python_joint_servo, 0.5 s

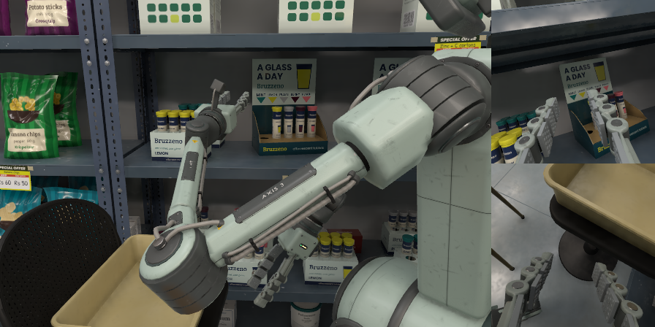R joints 76 6 -115 110 -148 53 68, 383 195 565, 29 50 -82, 87 -50 0, 55. L joints 37 47 -37 109 -37 18 -78, 619 58 940, 49 -83 25, -86 -51 -1, 40. Torso joints 217. Camera -111 674 1028, 72 -64 -26, -67 -75 0
right.servo_j([1.320, 0.098, -2.004, 1.926, -2.584, 0.932, 1.194])
right.gripper.move(0.055)
left.servo_j([0.640, 0.818, -0.638, 1.900, -0.649, 0.319, -1.367])
left.gripper.move(0.040)
torso.move(0.217)

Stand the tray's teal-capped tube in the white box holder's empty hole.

finish()
